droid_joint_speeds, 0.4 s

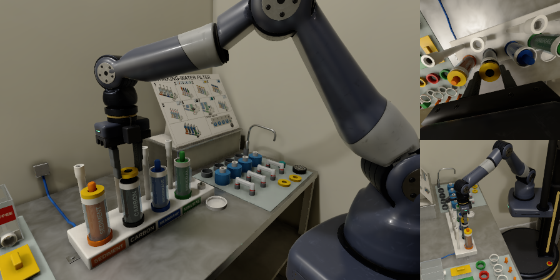R joints -46 47 57 0 76 29, 451 410 180, 0 0 -100, 30 -96 0, 44. Torso joints 453. Base. Camera -82 498 418, 82 -49 -31, -51 -86 1

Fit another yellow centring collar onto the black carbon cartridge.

[0.00, 0.04, 0.04, 0.00, -0.08, 0.00, 0.69, 0.000, 0.000, 0.000, 0.000]
